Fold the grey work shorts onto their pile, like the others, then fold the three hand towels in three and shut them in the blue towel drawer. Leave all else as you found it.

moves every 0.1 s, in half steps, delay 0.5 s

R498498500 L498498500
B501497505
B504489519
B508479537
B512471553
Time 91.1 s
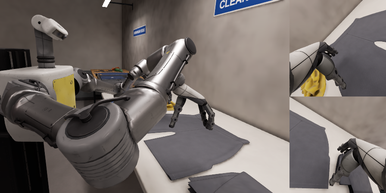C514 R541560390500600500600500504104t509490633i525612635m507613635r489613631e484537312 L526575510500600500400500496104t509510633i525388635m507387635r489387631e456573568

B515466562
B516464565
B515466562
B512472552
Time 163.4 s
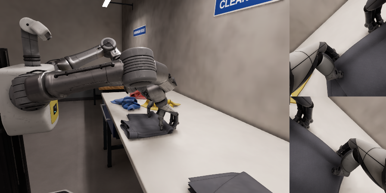C514 R533599468492600496591509541032t514521634i525570636m507567636r488567632e495513380 L519599511492600498404491475033t514478634i525428636m507430636r489432632e439497553

R494506497i500494500m500494500r500494500 L492506499i500509499m500507499
Ri500494500m500494500r500494500 Li499509499m500508499r500506499
Ri500493498m500494499 Lt501496499i499504499m499508499r500506499
Rt501511499i499494498m499496498r500496499 Lm499508498
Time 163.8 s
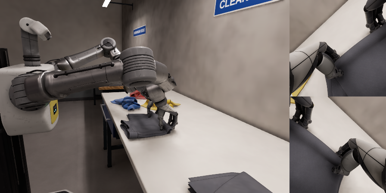C514 R532599468492600496591509541022t514523635i525562636m507561636r488561632e495513380 L518599511492600497404491475025t514476635i526434637m507435636r489438632e439496553

Rt502524495i497489495m499494496 Lt502485498i499509497m499505497
Rt504534491i496484493m499491495 Lt503473495i497515495m500507496
Rt504535490i496483493m499490495 Lt504463489i496520492m499510494
R498506498t504533490m499490495 Lt504463488i496518492m499510495
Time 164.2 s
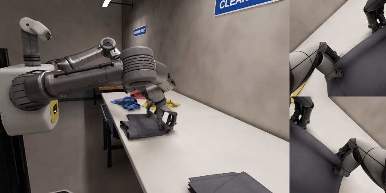C514 R532599468492600496591509541019t514522634i525557637m507555637r488555632e495513380 L517599511492600497404491475022t514478635i526439637m507440637r489443632e439496553

Rt504534489i493484492m499489494 Lt504466489i495516493
Rt504533489i498482492m499489495 Lt504467488
Rt504534489 Lt504466488i496517492m500509496
Rt504534489 Lt504465488m500510496
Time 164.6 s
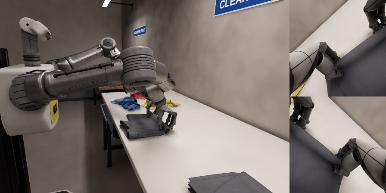C514 R532599468492600496591509541011t515526634i527552635m507553635r488553632e495513380 L517599511492600497404491475015t514476635i525444636m507444636r489446632e439496553

Rt504535488 Lt504465488
Rt504535488i495484492 Lt504464487i494516492m499510495
Rt504535488 Lt504464487m499511495
Rt504535488 Lt504464487
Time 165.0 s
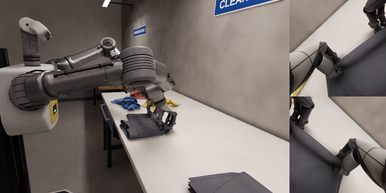C514 R531599468492600496591509541009t515528634i524552635m509553636r488554632e495513380 L517599510492600497404491475008t515471634i526448635m506446635r489447631e439496553

Rt504535488 Lt504464487
R498502496t504535488 L496504502t504463487
R498494496t504535488 L496496502t504463487m497510495
R496480498t504535488 L494482499t504463487
R492464497t504535488 L492466499t504463487e489474493
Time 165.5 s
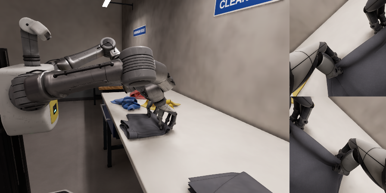C514 R531599468492600496591509541008t515528634i525551635m507553636r488554633e495513380 L517599511492600497404491475007t515471635i526449635m507447635r489447631e439496553

R488448497t504535488 L488448499t504464487
R486440495t504535488 L486440497t504464487
R486438495t504535488 L484438497t504464487
R484440495500498498500t504535488 L484442497t504464487
